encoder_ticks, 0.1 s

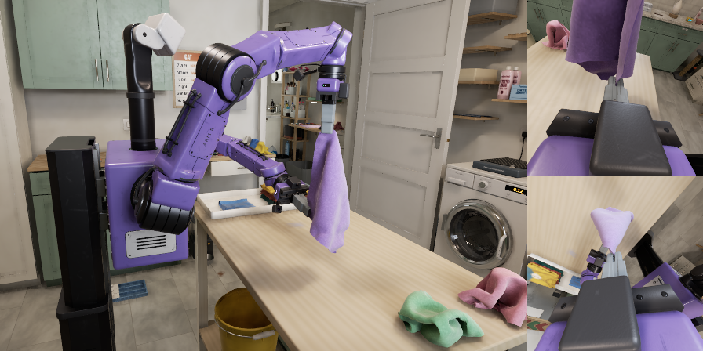R joints 161 10 30 68 26 -123 109, 491 -158 1252, 0 0 -100, -68 -73 0, 2. L joints 101 35 72 107 -9 -15 -73, 482 -103 1012, 12 -95 -30, -99 -12 -1, 2. Torso joints 697. Base. Camera -8 -959 1357, 37 90 -24, 93 -37 2
3880,2157,2387,2817,2339,643,3289,2,3193,2449,2867,3271,1950,1881,1216,2,697,0,0,2048

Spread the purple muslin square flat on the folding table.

3887,2193,2381,2847,2353,676,3312,0,3281,2450,2808,3284,1962,1851,1272,0,697,0,0,2048
